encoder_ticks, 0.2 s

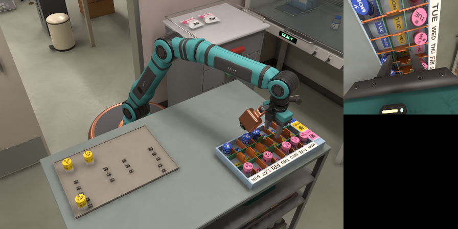R joints -9 25 64 0 90 105, 896 137 981, 0 0 -100, 99 -11 0, 46. Base. Camera 1380 -734 1869, -60 46 -65, 62 79 -2
1943,2333,2780,2049,3073,3248,46,0,0,2048

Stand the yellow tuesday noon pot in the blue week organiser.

1984,2278,2863,2046,3046,3208,46,0,0,2048
